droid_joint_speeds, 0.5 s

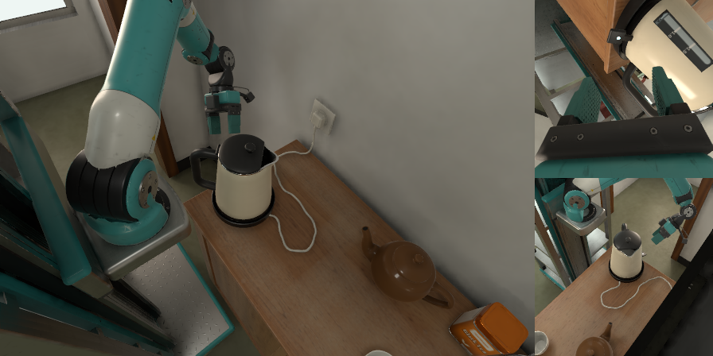R joints -42 54 98 36 68 -1, 544 72 122, -36 -62 -70, 36 -78 51, 67. Torso joints 723. Camera 237 -445 737, 40 41 -82, 78 -62 7

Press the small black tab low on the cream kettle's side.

[0.00, 0.01, -0.03, 0.02, 0.03, -0.03, 0.00, 0.000]
